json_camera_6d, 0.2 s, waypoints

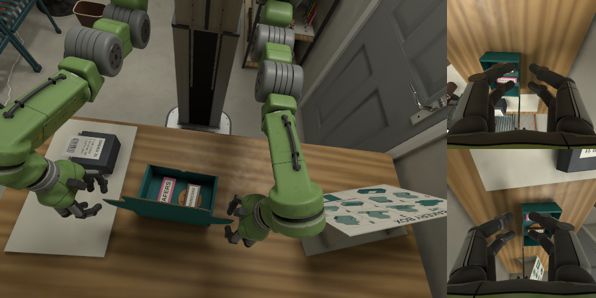R -317 117 563, 9 43 90, 13 -90 42, 24, tips 18 -20 147, 18 20 147, -18 20 147, -18 -20 146. L 32 182 582, -33 36 87, -15 89 -43, 23, tips 18 20 146, 18 -20 146, -18 -20 147, -18 20 146. Base. Camera 1637, 13 -43 -89
{"right": {"position": [-0.317, 0.117, 0.563], "rotation": [-0.987, -0.084, 0.135, 0.134, -0.897, 0.421], "gripper": 0.024, "thumb": [0.018, -0.020, 0.147], "index": [0.018, 0.020, 0.147], "middle": [-0.018, 0.020, 0.147], "ring": [-0.018, -0.020, 0.146]}, "left": {"position": [0.032, 0.182, 0.582], "rotation": [0.933, 0.268, 0.240, -0.146, 0.892, -0.427], "gripper": 0.023, "thumb": [0.018, 0.020, 0.146], "index": [0.018, -0.020, 0.146], "middle": [-0.018, -0.020, 0.147], "ring": [-0.018, 0.020, 0.146]}, "base": [0.000, 0.000, 0.000]}

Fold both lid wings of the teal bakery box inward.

{"right": {"position": [-0.316, 0.116, 0.563], "rotation": [-0.987, -0.092, 0.132, 0.140, -0.892, 0.430], "gripper": 0.024, "thumb": [0.018, -0.020, 0.147], "index": [0.018, 0.020, 0.147], "middle": [-0.018, 0.020, 0.147], "ring": [-0.018, -0.020, 0.147]}, "left": {"position": [0.033, 0.181, 0.582], "rotation": [0.934, 0.265, 0.241, -0.141, 0.890, -0.433], "gripper": 0.024, "thumb": [0.018, 0.020, 0.146], "index": [0.018, -0.020, 0.147], "middle": [-0.018, -0.020, 0.147], "ring": [-0.018, 0.020, 0.146]}, "base": [0.000, 0.000, 0.000]}
